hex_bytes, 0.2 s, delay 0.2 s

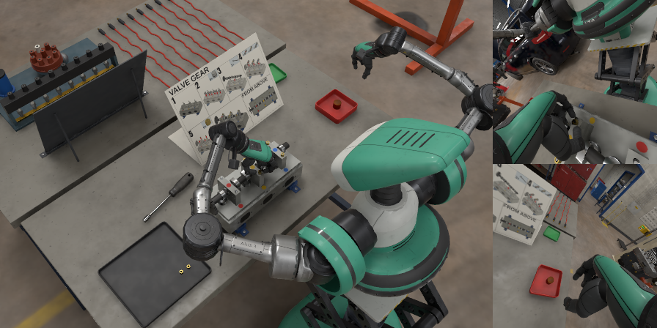R 362 1154 1270, 0 100 0, -43 0 90, 23, tips 15 21 125, 15 73 125, 6 44 74, -10 40 66, -21 39 59. L 20 1252 917, 0 100 -1, -99 0 -12, 10, tips 18 -29 107, 19 -62 107, 7 -44 67, -10 -42 59, -22 -40 53. Base. Camera 1404, -1 80 61, 100 2 0

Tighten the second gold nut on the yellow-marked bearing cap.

800800800800800800C398008008008008008008008008008008008008008008007FD80D8027FF7F4339EB48008008008008008007F380881580180881180880880D800800800
